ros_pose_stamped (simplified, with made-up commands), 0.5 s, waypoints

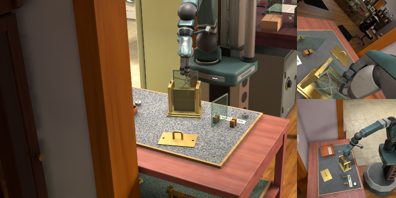R 578 225 176, 3 -4 -100, 90 44 0, 0, tips 15 38 124, 20 52 125, 5 52 125. Base. Camera 2008 1218 897, -69 -58 -43, -62 78 -5
pose: {position: {x: 0.5781, y: 0.2252, z: 0.1764}, orientation: {x: 0.530, y: 0.848, z: -0.011, w: 0.022}}
gripper: {position: 0.0000}
thumb: {thumb_x: 0.0151, thumb_y: 0.0382, thumb_z: 0.1237}
index: {index_x: 0.0202, index_y: 0.0521, index_z: 0.1246}
middle: {middle_x: 0.0046, middle_y: 0.0524, middle_z: 0.1254}
base: {forward: 0.0000, left: 0.0000, turn_left: 0.000}

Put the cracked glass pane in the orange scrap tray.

pose: {position: {x: 0.5782, y: 0.2248, z: 0.2529}, orientation: {x: 0.531, y: 0.847, z: -0.012, w: 0.023}}
thumb: {thumb_x: 0.0164, thumb_y: 0.0516, thumb_z: 0.1186}
index: {index_x: 0.0198, index_y: 0.0435, index_z: 0.1209}
middle: {middle_x: 0.0043, middle_y: 0.0476, middle_z: 0.1230}
